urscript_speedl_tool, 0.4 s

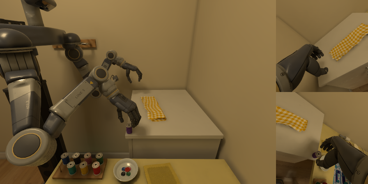R -50 349 497, -1 100 0, 97 1 -25, 46, tips 15 17 124, 21 77 126, 4 78 125, -13 78 122, -28 80 109. L -27 285 898, 21 98 0, -98 21 5, 46, tips 15 -16 124, 21 -77 125, 4 -77 125, -13 -77 121, -27 -79 109. Camera 516, -1 39 92, 100 2 0

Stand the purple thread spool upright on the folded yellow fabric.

speedl(in_tool([-0.003, -0.001, 0.073, 0.00, 0.00, 0.00]), a=5) # right
rq_move(134) # right
set_thumb([0.000, 0.000, 0.000]) # right
set_index([0.000, 0.000, 0.000]) # right
set_middle([0.000, 0.000, 0.000]) # right
set_ring([0.000, 0.000, 0.000]) # right
set_little([0.000, 0.000, 0.000]) # right
speedl(in_tool([0.000, 0.000, 0.000, 0.00, 0.00, 0.00]), a=5) # left
rq_move(134) # left
set_thumb([0.000, 0.000, 0.000]) # left
set_index([0.000, 0.000, 0.000]) # left
set_middle([0.000, 0.000, 0.000]) # left
set_ring([0.000, 0.000, 0.000]) # left
set_little([0.000, 0.000, 0.000]) # left
